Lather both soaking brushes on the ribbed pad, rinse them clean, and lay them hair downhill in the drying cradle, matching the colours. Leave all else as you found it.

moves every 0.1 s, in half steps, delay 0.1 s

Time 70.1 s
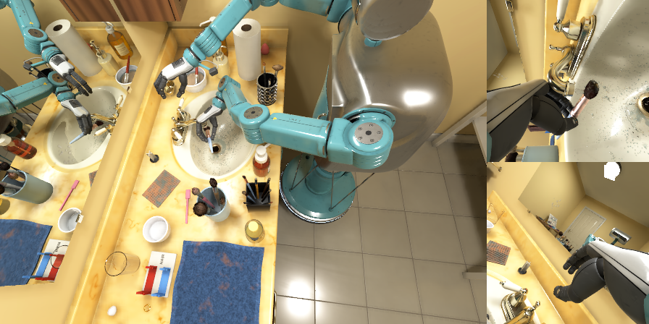C565 R424664394462589475417455467038t515521624i521573625m505574625e513620465 L449710375501578437595519525009t514466624i521441625m504441626e499650349

hold
hold
hold
hold
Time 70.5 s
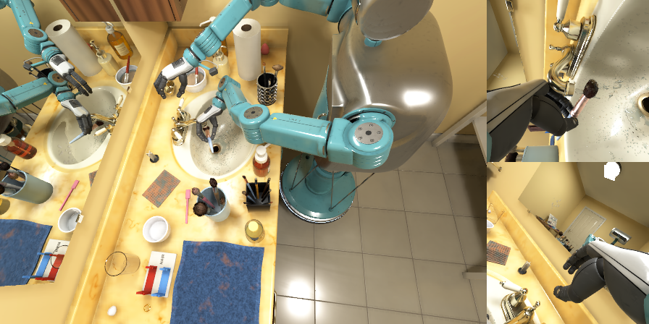C565 R424664394462589475417455467038t515521624i521573625m505574625e513620465 L449710375501578437595519525009t515466623i521441625m504442626e499650349

hold
hold
hold
hold
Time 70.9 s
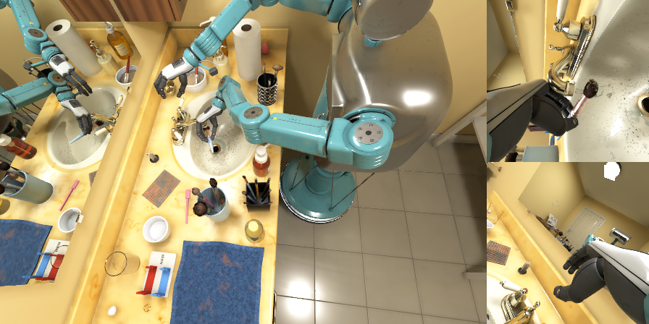C565 R424664394462589475417455467038t515521624i521573625m505574625e513620465 L449710375501578437595519525009t515466623i521441625m504442626e499650349

hold
hold
hold
hold
